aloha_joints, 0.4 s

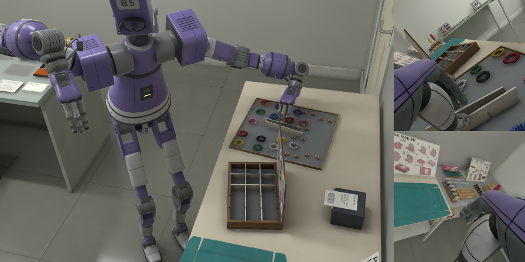R joints 17 126 28 101 116 -71 27, 431 -321 572, 0 0 -100, 100 0 0, 96, tips 15 -12 123, 21 106 124, 4 106 125, -13 107 122. L joints -2 51 42 46 103 -99 -115, 200 562 62, 19 -24 -95, -58 75 -31, 13, tips 15 -32 124, 24 -61 125, 7 -61 125, -10 -40 66. Torso joints 490. Base. Camera 1574 -434 1397, -71 30 -64, 43 90 -6
[-0.040, 0.885, 0.738, 0.803, 1.793, -1.736, -2.006, 0.14, 0.015, -0.032, 0.124, 0.024, -0.061, 0.125, 0.007, -0.061, 0.125, -0.010, -0.040, 0.066, 0.298, 2.201, 0.488, 1.759, 2.023, -1.238, 0.463, 1.00, 0.015, -0.012, 0.123, 0.021, 0.106, 0.124, 0.004, 0.106, 0.125, -0.013, 0.107, 0.122, 0.490, 0.000, 0.000, 0.000]

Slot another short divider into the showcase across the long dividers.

[0.032, 0.892, 0.679, 0.695, 1.766, -1.738, -2.083, 0.14, 0.015, -0.032, 0.124, 0.024, -0.061, 0.125, 0.007, -0.061, 0.125, -0.010, -0.040, 0.065, 0.298, 2.202, 0.488, 1.759, 2.023, -1.238, 0.463, 1.00, 0.015, -0.012, 0.123, 0.021, 0.106, 0.124, 0.004, 0.106, 0.125, -0.013, 0.107, 0.122, 0.490, 0.000, 0.000, 0.000]
